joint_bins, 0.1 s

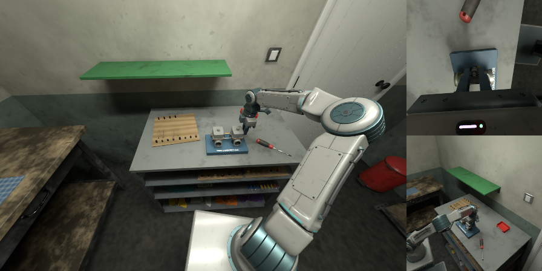R joints 41 47 63 94 -45 68 -67, 594 -2 123, -1 0 -100, -98 -18 0, 18. Torso joints 509. Camera 4 161 672, 69 9 -72, 13 -99 0

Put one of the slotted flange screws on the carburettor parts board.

128 128 128 128 128 128 128 0 128
